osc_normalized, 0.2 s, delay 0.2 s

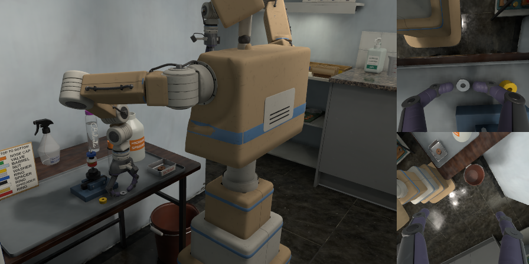R 355 -255 401, 0 0 -100, 79 -61 0, 126, tips 0 -74 146, 0 74 147. L 334 256 6, 0 0 -100, 1 100 0, 32, tips 0 25 130, 0 -24 131. Base. Camera -536 884 645, 60 -72 -35, -76 -64 2

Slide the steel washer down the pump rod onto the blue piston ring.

[0.000, 0.000, 0.000, 0.000, 0.000, 0.000, -1.00, 0.000, 0.000, 0.000, 0.000, 0.000, 0.000, 0.000, 0.000, 0.000, 0.000, 0.000, 0.000, 0.70, 0.000, -0.013, 0.002, 0.000, 0.019, 0.001, 0.000, 0.000, 0.000]
